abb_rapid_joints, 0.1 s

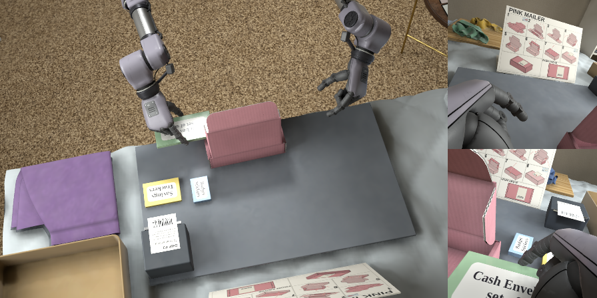R joints -14 24 104 36 -49 18, 420 -328 801, 4 40 -92, 99 -15 -3, 55, tips 14 0 125, 25 96 126, 5 44 63, -12 43 56, -28 40 51. L joints -2 -5 100 39 -61 11, 478 85 843, -2 -76 -64, -100 -3 7, 50, tips 15 -2 124, 24 -91 126, 5 -43 75, -11 -40 66, -27 -38 60. Torso joints 595. Base. Camera 1310 -291 2216, -49 4 -87, 24 97 -9
T_ROB_R: MoveAbsJ [-13.8,23.6,104.0,35.5,-49.1,17.7], vmax, fine, tool0;
T_ROB_R: g_MoveTo 54.8;
T_ROB_R: Set_thumb [14.3,0.1,124.9];
T_ROB_R: Set_index [24.9,95.5,126.1];
T_ROB_R: Set_middle [5.0,44.4,62.9];
T_ROB_R: Set_ring [-11.7,42.5,55.7];
T_ROB_R: Set_little [-27.6,39.7,51.2];
T_ROB_L: MoveAbsJ [-1.6,-5.0,99.7,38.6,-60.5,11.2], vmax, fine, tool0;
T_ROB_L: g_MoveTo 49.9;
T_ROB_L: Set_thumb [14.6,-2.1,124.5];
T_ROB_L: Set_index [24.5,-90.5,126.1];
T_ROB_L: Set_middle [5.0,-43.5,74.7];
T_ROB_L: Set_ring [-11.3,-39.9,66.2];
T_ROB_L: Set_little [-27.1,-37.7,59.6];
Set_torso [594.8];
Set_base [0.0,0.0,0.0];

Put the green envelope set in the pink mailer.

T_ROB_R: MoveAbsJ [-15.6,14.9,108.5,27.9,-52.4,17.1], vmax, fine, tool0;
T_ROB_R: g_MoveTo 39.6;
T_ROB_R: Set_thumb [15.7,11.5,125.7];
T_ROB_R: Set_index [23.9,84.6,127.2];
T_ROB_R: Set_middle [5.0,44.4,62.8];
T_ROB_R: Set_ring [-11.6,42.2,56.3];
T_ROB_R: Set_little [-27.3,39.4,51.6];
T_ROB_L: g_MoveTo 50.2;
T_ROB_L: Set_thumb [14.7,-1.8,124.5];
T_ROB_L: Set_index [24.0,-90.8,126.1];
T_ROB_L: Set_middle [5.0,-43.5,74.8];
T_ROB_L: Set_ring [-11.4,-40.0,66.5];
T_ROB_L: Set_little [-27.1,-37.5,59.1];
Set_base [0.1,0.0,0.0];
